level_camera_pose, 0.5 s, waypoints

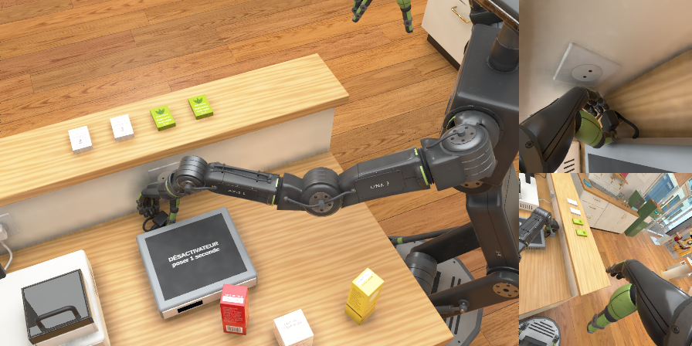R 265 702 1014, 0 100 0, -92 0 39, 96, tips 15 -12 123, 21 106 124, 4 106 125, -13 107 122, -28 104 102. L -255 1142 807, -19 93 -33, 70 -11 -71, 42, tips 16 -19 125, 21 -76 125, 4 -77 125, -12 -77 122, -28 -79 109. Camera 2080, 0 77 64, 100 1 0
R566676503500600500408500539096t500500500i500500500m500500500r500500500l500500500 L436786452481593467570489429042t500500500i500500500m500500500r500500500l500500500

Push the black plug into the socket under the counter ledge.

L436786451481593467570489429034t499499500i500506500m500507500r500510500l500511500
